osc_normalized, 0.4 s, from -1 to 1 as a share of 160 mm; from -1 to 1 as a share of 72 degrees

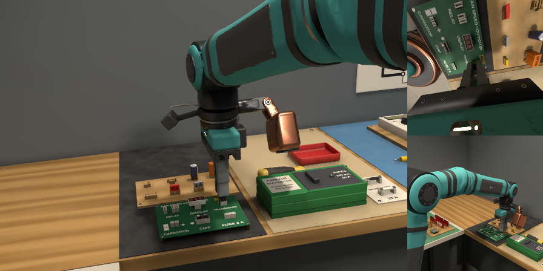R 713 -148 44, 0 0 -100, 94 -35 -1, 9. Camera 126 219 391, 82 -47 -33, -51 -86 -6

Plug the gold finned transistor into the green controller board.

[-0.001, -0.001, 0.002, 0.000, 0.000, 0.000, 0.64]
